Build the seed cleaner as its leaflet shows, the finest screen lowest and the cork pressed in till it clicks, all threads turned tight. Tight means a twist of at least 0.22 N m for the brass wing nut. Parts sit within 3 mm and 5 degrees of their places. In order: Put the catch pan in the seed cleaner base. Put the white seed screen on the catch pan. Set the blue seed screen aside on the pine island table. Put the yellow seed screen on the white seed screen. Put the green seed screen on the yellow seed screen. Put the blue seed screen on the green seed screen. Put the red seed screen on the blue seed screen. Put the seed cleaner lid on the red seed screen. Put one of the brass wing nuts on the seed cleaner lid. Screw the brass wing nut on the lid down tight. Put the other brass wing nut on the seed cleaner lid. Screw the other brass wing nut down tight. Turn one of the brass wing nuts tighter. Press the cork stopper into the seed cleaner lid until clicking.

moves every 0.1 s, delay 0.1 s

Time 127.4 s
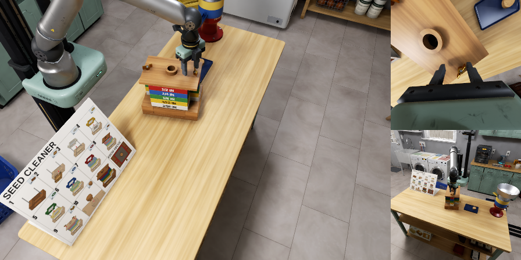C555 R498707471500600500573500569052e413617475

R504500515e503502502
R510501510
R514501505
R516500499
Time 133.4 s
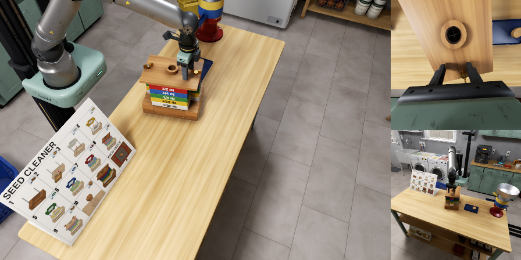C555 R497709467500600500534500594052e413617468

hold
R500500500500500500470
hold
hold
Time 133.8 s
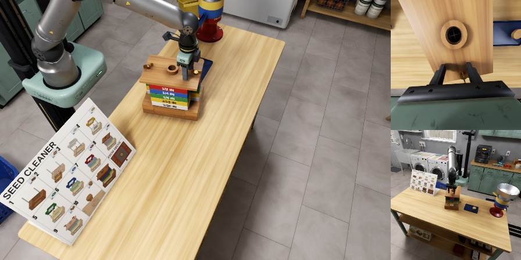C555 R497709467500600500534500594024e413617468

hold
R500500500500502500500
R500500500500513500500
R500500500500524500500
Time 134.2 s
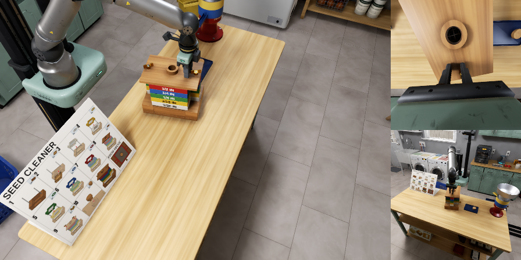C555 R497709467500600500537500593022e413617469

R500499501500528500500
R500499500500530500500
R500500500500531500500
R500500500500531500500
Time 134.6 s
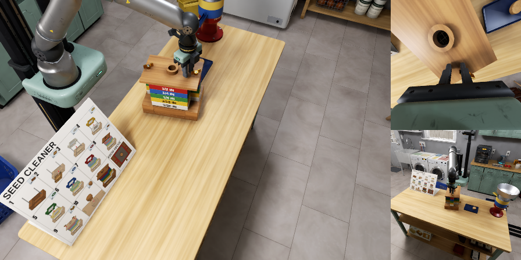C555 R497709467500600500574500567022e413617472

R500500500499527500500
R500500500499522500500
R500500500500519500500
R500500500500518500500
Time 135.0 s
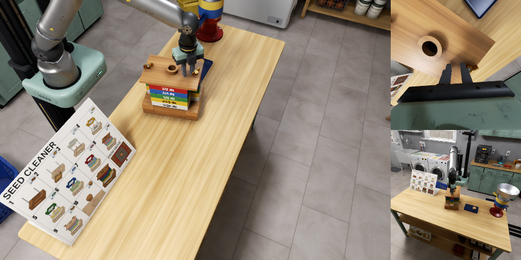C555 R497709467499600499594501534022e413617475

R500500500500518499500
R500500500500518499500
R500500500500519500500
R501501500500519500500
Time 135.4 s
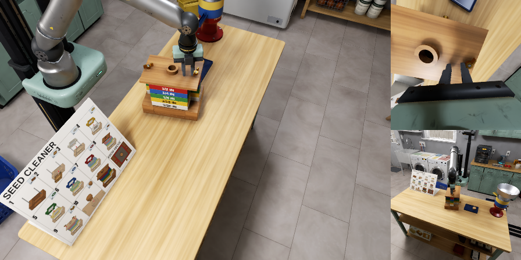C555 R497709467500600500600500506022e413617477

R500501500500518500500
R500500500500518500500
R500500501500519500500
R500500500500519500500
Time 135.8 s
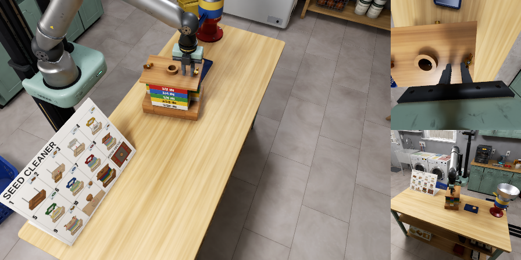C555 R497709467500600500597500476022e414617479

R500500500500518500500
R500500500500518500500
R500500500500519500500
R500500500500519500500
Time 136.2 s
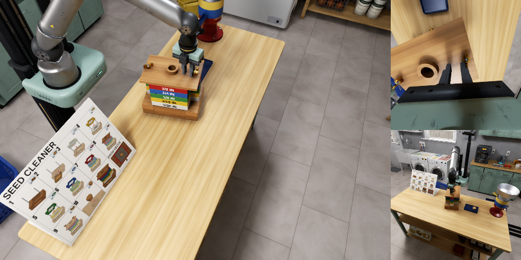C555 R497709467500600500586500449022e414617481

R500500500500518500500
R500500500500518500500
R500500500499519500500
R500500500499519500500
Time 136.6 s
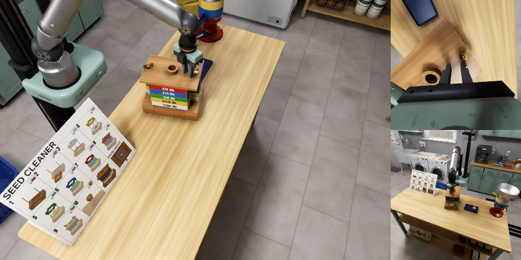C555 R497709467500600500568500427022e415617483

R500500500500518500500
R500500500500517500500
R500499499500511500500
hold
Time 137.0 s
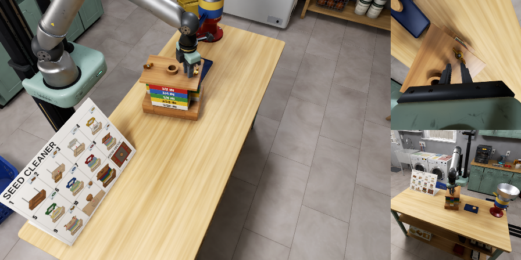C555 R497709467500600500548500412022e415617484

R500500500
hold
R500500500500501500500
R500500500500507500500
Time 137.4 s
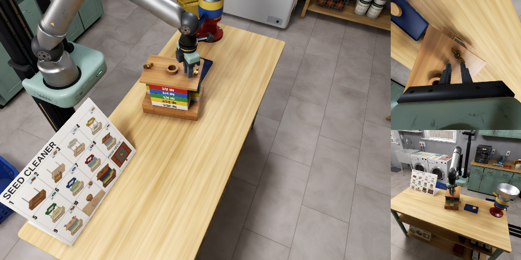C555 R497709467500600500545500411022e415617485

R500500500500514500500
R500500500500517500500
R500500500500517500500e499500500
R500500500500517500500
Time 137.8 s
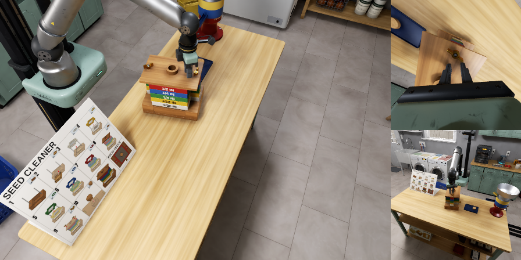C555 R497709467500600500522500402022e415617485

R500500500500516500500
R500500501499509500500
hold
hold
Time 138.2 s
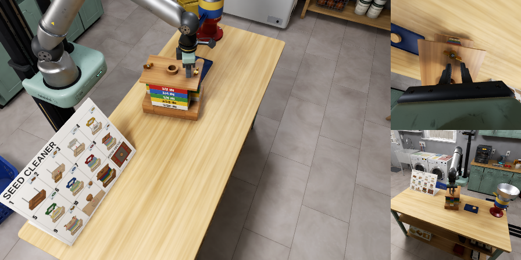C555 R497709467500600499507499400022e415617487

hold
R500500500500501500500
R500500500500501500530
hold
hold
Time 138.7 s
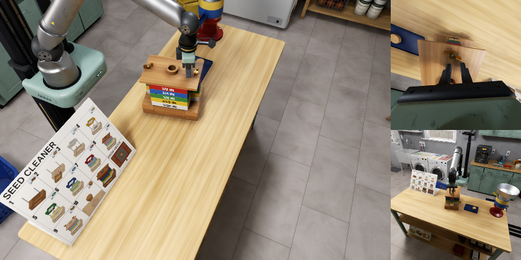C555 R497709467500600499507499400022e415617487

hold
hold
hold
hold
hold
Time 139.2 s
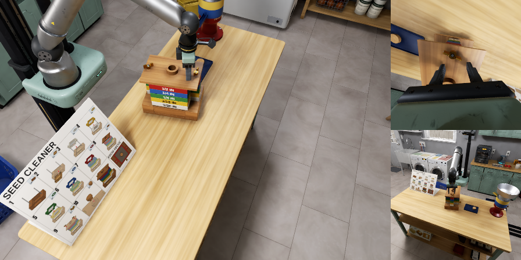C555 R497709467500600499507499400052e415617487

R500500500501496500500
R500500500501478500500
R500500499500460500500
R500500500500451500500
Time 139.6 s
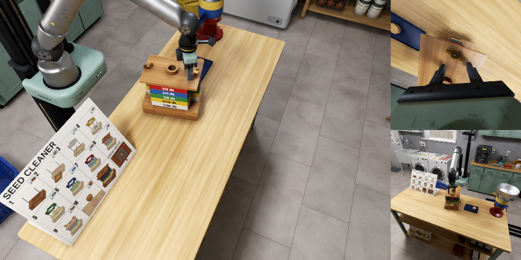C555 R497709467500600500538500408052e415617484

R500500500500449500500
R500500500500450500500
R500500500500450500500
R500500500500450501500
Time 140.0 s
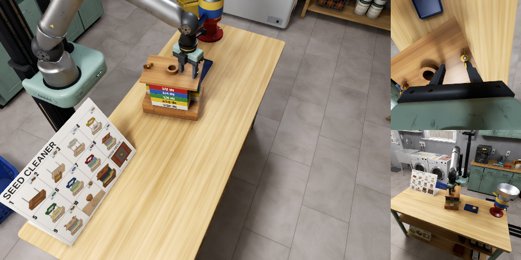C555 R497709467500600499588500453052e414617481

R500500500501450501500
R500501504501449501500
R499501508501449501500
R499501509501448501500
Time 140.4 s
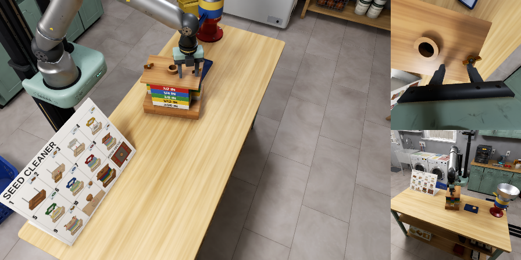C555 R497709465500600499596500527052e413617475

R498501506501448501500
R500500503501449501500
R500500503501449501500e499502484
R500500504501449500500
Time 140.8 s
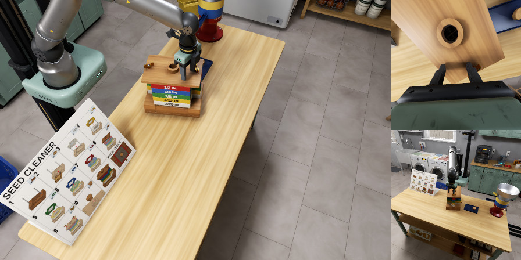C555 R497709467500600499540501592052e413617469

R500500500501450500500
R500501499500456501500
R500501500500466501500
R500501500501481500500
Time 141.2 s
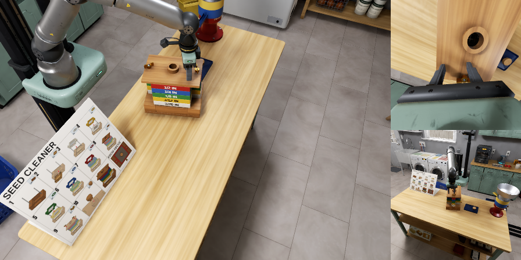C555 R497709467500600499475500597052e413618464

hold
R500500500500499500500
hold
R500500500500500500470
